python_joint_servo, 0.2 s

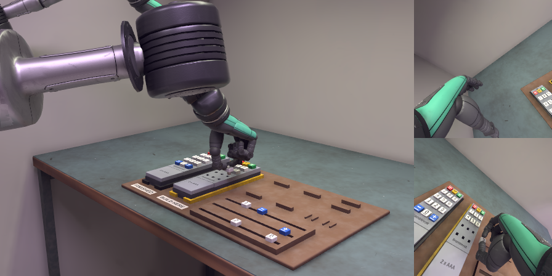R joints 116 45 -114 97 64 -55 67, 623 -171 56, -1 1 -100, 100 -4 -1, 3, tips 18 33 106, 19 58 108, 7 45 64, -10 41 57, -22 41 52. L joints 116 24 -80 61 71 -80 37, 701 126 280, 0 0 -100, -100 0 0, 96, tips 15 12 123, 21 -106 124, 4 -106 125, -13 -107 122, -28 -104 102. Torso joints 180. Base. Camera -55 -800 378, 67 69 -26, 71 -70 -1
right.servo_j([2.023, 0.778, -1.994, 1.702, 1.119, -0.965, 1.169])
right.gripper.move(0.003)
right.move_thumb(0.018, 0.033, 0.106)
right.move_index(0.019, 0.058, 0.108)
right.move_middle(0.007, 0.045, 0.064)
right.move_ring(-0.010, 0.041, 0.057)
right.move_little(-0.022, 0.041, 0.052)
left.servo_j([2.020, 0.415, -1.400, 1.067, 1.245, -1.397, 0.648])
left.gripper.move(0.096)
left.move_thumb(0.015, 0.012, 0.123)
left.move_index(0.021, -0.106, 0.124)
left.move_middle(0.004, -0.106, 0.125)
left.move_ring(-0.013, -0.107, 0.122)
left.move_little(-0.028, -0.104, 0.102)
torso.move(0.180)
base.move(0.000, 0.000, 0.000)

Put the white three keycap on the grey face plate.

right.servo_j([1.982, 0.694, -1.979, 1.612, 1.115, -0.951, 1.179])
right.gripper.move(0.000)
right.move_thumb(0.018, 0.036, 0.105)
right.move_index(0.018, 0.055, 0.106)
right.move_ring(-0.010, 0.041, 0.058)
right.move_little(-0.021, 0.041, 0.052)
left.servo_j([2.018, 0.414, -1.400, 1.065, 1.245, -1.396, 0.648])
